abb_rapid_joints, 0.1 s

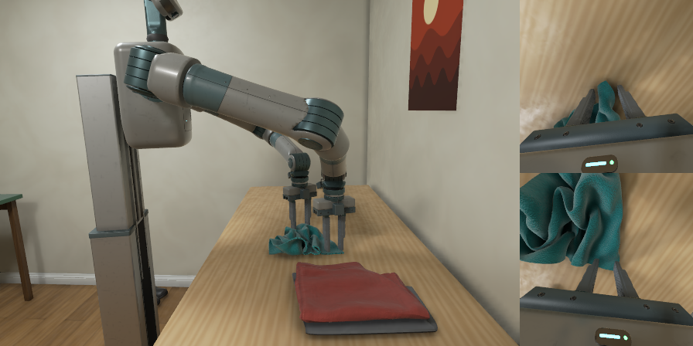R joints 72 21 -110 85 -107 63 -24, 587 -95 823, 0 0 -100, 100 9 0, 36. L joints 64 30 -102 99 62 -71 8, 522 126 820, 0 0 -100, 93 36 0, 54. Torso joints 868. Base. Camera 264 -1111 1276, 8 98 -18, 99 -9 -4
T_ROB_R: MoveAbsJ [71.8,21.1,-109.9,85.2,-106.9,63.1,-24.1], vmax, fine, tool0;
T_ROB_R: g_MoveTo 36.0;
T_ROB_L: MoveAbsJ [64.0,29.6,-101.7,99.0,62.2,-70.5,7.8], vmax, fine, tool0;
T_ROB_L: g_MoveTo 53.9;
Set_torso [867.7];
Set_base [0.0,0.0,0.0];

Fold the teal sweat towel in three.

T_ROB_R: MoveAbsJ [71.5,20.9,-110.0,84.7,-107.1,62.9,-24.3], vmax, fine, tool0;
T_ROB_L: MoveAbsJ [63.8,29.6,-101.8,98.8,61.9,-70.3,7.7], vmax, fine, tool0;
Set_base [0.0,-0.1,0.0];
